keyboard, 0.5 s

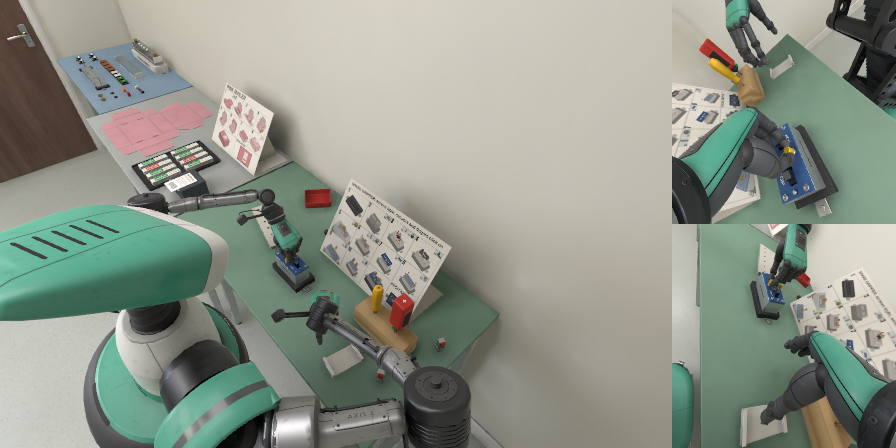R -53 903 546, 1 100 1, -2 -1 100, 96, tips 15 -12 123, 21 106 124, 4 106 125, -13 107 122, -28 104 102. L -172 935 799, -2 100 2, -64 -3 77, 1, tips 15 -35 124, 16 -57 125, 7 -45 63, -10 -42 56, -22 -42 51. Base. Camera 1036, -1 70 72, 100 1 0

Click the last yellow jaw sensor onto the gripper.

L> f6 x1 thumb 3 -18 -10 index 4 19 -11 ring 0 -1 0
